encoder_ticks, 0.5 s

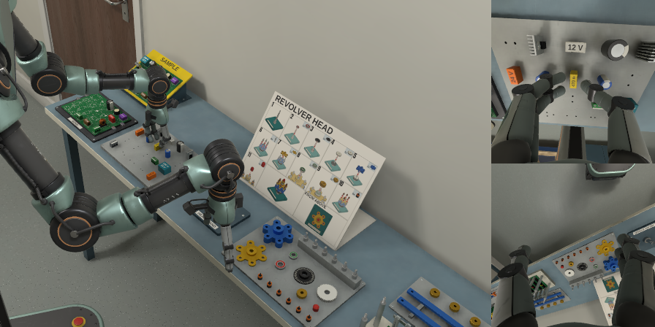R joints 21 21 93 22 -114 -89, 509 -358 243, 0 0 -100, 0 100 0, 126, tips 0 -75 146, 12 74 147, -12 74 147. L joints 16 7 66 5 -83 113, 490 305 37, -2 4 -100, 43 -90 -4, 22, tips 0 20 146, 12 -19 147, -12 -19 146. Torso joints 926. Base. Camera 229 -1244 1245, 27 72 -64, 95 -30 6
2291,2288,3104,2294,751,1037,126,0,-75,146,12,74,147,-12,74,147,2225,2129,2803,2101,1106,3331,22,0,20,146,12,-19,147,-12,-19,146,926,0,0,2048

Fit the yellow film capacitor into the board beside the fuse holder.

2290,2288,3105,2294,751,1037,126,0,-75,146,12,74,147,-12,74,147,2235,2125,2757,2097,1141,3329,7,0,11,146,12,-11,147,-12,-12,146,926,0,0,2048
